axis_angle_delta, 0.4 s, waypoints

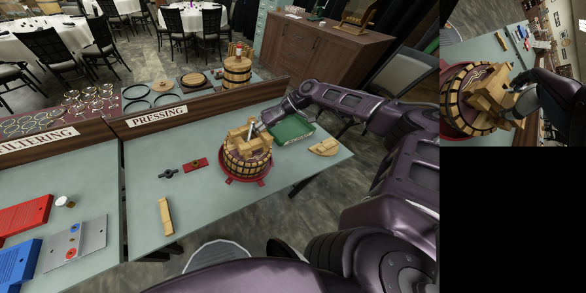R 497 -301 1017, 34 6 -94, -16 99 0, 50, tips 13 7 105, 20 70 106, 5 70 106, -8 34 55, -18 33 50. Base. Head -14 52. Camera 124 -22 1447, 60 -15 -78, -25 -97 0

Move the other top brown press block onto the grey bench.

position: 0.0 -0.1 -1.8; rotation: 0.12 -0.98 0.13 0.1; gripper: 3.8; thumb: 0.0 0.6 0.0; index: 0.0 -0.7 0.0; middle: 0.0 -0.8 0.0; little: 0.0 0.0 0.0
base: 0.0 0.0 0.0
